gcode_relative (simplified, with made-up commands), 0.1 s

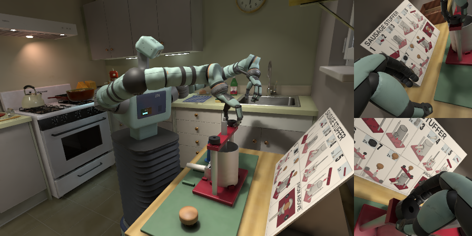R 583 42 221, -1 0 -100, 99 -11 -1, 29, tips 11 17 104, 18 58 105, 3 58 105. L 508 301 261, -15 -31 -94, -91 42 0, 39, tips 13 -13 104, 18 -65 106, 4 -65 105. Base. Camera 976 -551 448, -74 61 -28, 65 76 -6

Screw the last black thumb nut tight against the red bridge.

T1 G91 G1 X0.0 Y-0.5 Z0.0 A-0.1 B0.1 C-10.8 S14.3
T1 M100 (index) 0.2 1.0 0.4
T2 G91 G1 X0.0 Y0.0 Z0.0 A0.0 B0.0 C0.0 S39.9
